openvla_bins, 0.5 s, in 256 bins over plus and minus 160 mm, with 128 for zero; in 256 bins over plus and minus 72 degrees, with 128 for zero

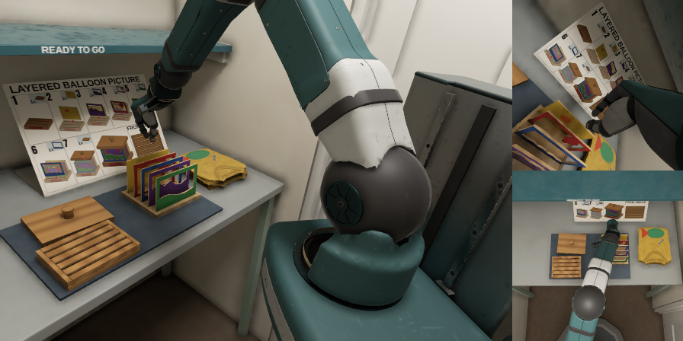R -287 -94 890, -5 78 62, -77 -43 47, 3, tips 15 33 125, 16 59 125, 6 44 75. Base. Camera 534, 15 -88 -44

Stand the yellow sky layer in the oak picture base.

128 128 136 125 129 128 8 128 128 128 128 128 128 128 128 128 128 128 128
